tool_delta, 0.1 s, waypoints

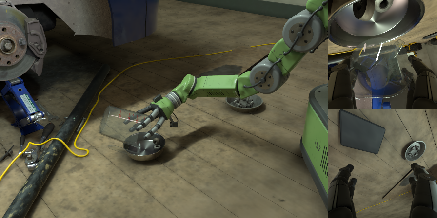R 609 421 1211, -15 95 28, -98 -18 7, 126, tips 18 -74 147, 18 74 147, -18 74 147, -18 -74 147. L -119 593 982, -78 35 -53, 45 -29 -85, 114, tips 18 67 148, 18 -63 149, -18 -65 149, -18 57 152. Camera 698, -2 47 88, 100 5 0

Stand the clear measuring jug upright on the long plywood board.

R500500500500500500500 L498498497500500500485t499480504i501537503m501528503r500462500
